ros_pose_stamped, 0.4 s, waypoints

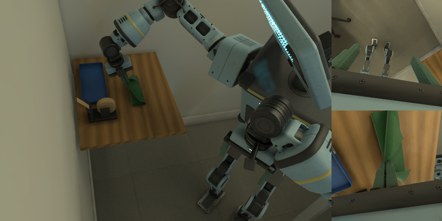R 225 -659 78, -27 19 -94, -78 53 33, 2. L 432 -8 335, 0 0 -100, 0 -100 0, 110. Base. Camera 891 35 963, -55 -37 -74, -64 76 10
right_pose: {position: {x: 0.2250, y: -0.6587, z: 0.0781}, orientation: {x: 0.459, y: -0.873, z: -0.149, w: 0.075}}
right_gripper: {position: 0.0016}
left_pose: {position: {x: 0.4320, y: -0.0075, z: 0.3353}, orientation: {x: 1.000, y: 0.001, z: 0.001, w: 0.001}}
left_gripper: {position: 0.1100}
base: {forward: 0.0000, left: 0.0000, turn_left: 0.000}

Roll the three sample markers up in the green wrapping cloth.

right_pose: {position: {x: 0.2553, y: -0.6788, z: 0.0392}, orientation: {x: 0.451, y: -0.860, z: -0.209, w: 0.111}}
right_gripper: {position: 0.0000}
left_pose: {position: {x: 0.4319, y: -0.0075, z: 0.3352}, orientation: {x: 1.000, y: 0.001, z: 0.000, w: 0.001}}
